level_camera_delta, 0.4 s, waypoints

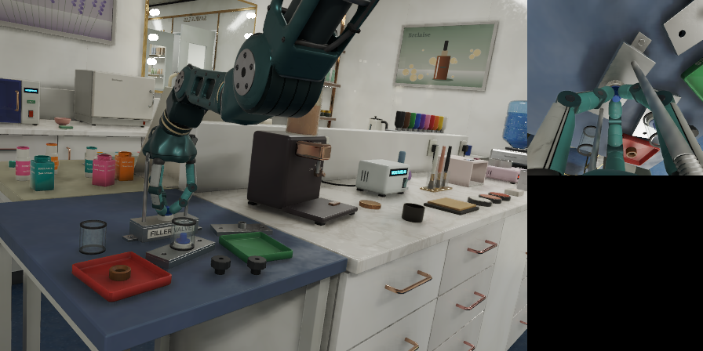R -166 223 796, 0 100 1, 70 1 -71, 9, tips 0 -10 151, 12 7 152, -13 7 152. Camera 1160, 2 18 98, 99 -11 0

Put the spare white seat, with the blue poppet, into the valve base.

R500500499499500499562t500467501i526515500m474515500
